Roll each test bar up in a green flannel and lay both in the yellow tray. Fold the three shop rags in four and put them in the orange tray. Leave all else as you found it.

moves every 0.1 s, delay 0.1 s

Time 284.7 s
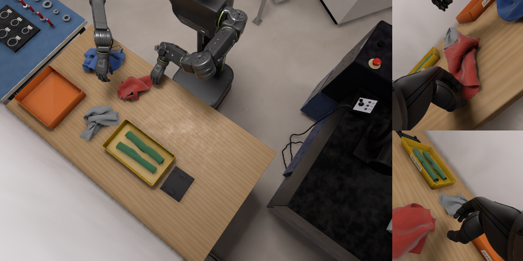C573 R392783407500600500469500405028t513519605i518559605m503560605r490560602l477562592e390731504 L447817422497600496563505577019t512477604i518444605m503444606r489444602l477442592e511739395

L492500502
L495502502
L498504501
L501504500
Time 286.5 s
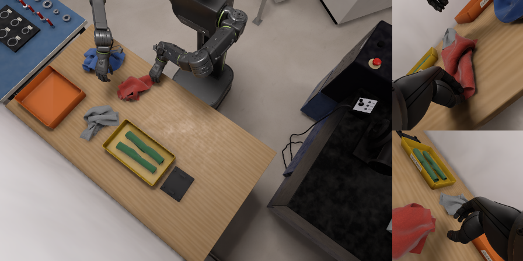C573 R392783407500600500469500405028t513519605i518559605m503560605r490560602l477562592e390731504 L445818424497600496563505577000t512469605i518455606m503457606r489458603l477456592e509737398

Lt500494500i500507498m500505499
Lt500493499m500501499
Lt501492499
Lt501488496i499505498m501505498
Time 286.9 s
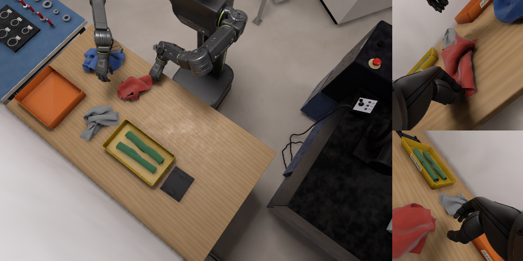C573 R392783407500600500469500405028t513519605i518559605m503560605r490560602l477562592e390731504 L445818424497600496563505577000t512466605i518459605m503459606r489462603l477460591e508736398

Lt504475488i498512494m501509496
Lt506463477i497520489m502513493
Lt507463475i497522488m502512493
Lt508466477
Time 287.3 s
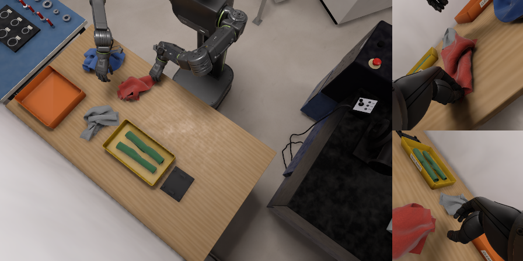C573 R392784407500600500469500405028t513519605i518559605m503560605r490560602l477562592e390731504 L445818424497600496563505577000t511459603i517460605m502462605r489462603l477460591e508736398

hold
Lt507469479
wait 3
L503492499
L505484496
